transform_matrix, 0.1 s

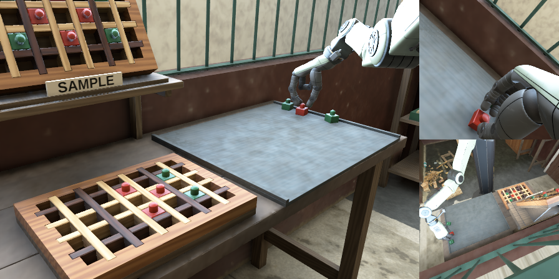R 812 -65 56, -1 0 -100, 73 68 0, 21, tips 19 36 149, 30 76 150, 8 76 150, -14 48 80. Base. Camera -332 433 393, 92 -14 -37, -15 -99 3
matrix: -0.685 0.729 -0.006 0.812 0.729 0.685 -0.001 -0.065 0.003 -0.005 -1.000 0.056; gripper: 0.021; thumb: 0.019 0.036 0.149; index: 0.030 0.076 0.150; middle: 0.008 0.076 0.150; ring: -0.014 0.048 0.080
base: 0.000 0.000 0.000

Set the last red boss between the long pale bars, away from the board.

matrix: -0.684 0.729 -0.004 0.812 0.729 0.684 -0.001 -0.065 0.002 -0.004 -1.000 0.053; gripper: 0.014; thumb: 0.019 0.040 0.149; index: 0.030 0.071 0.150; middle: 0.008 0.072 0.150
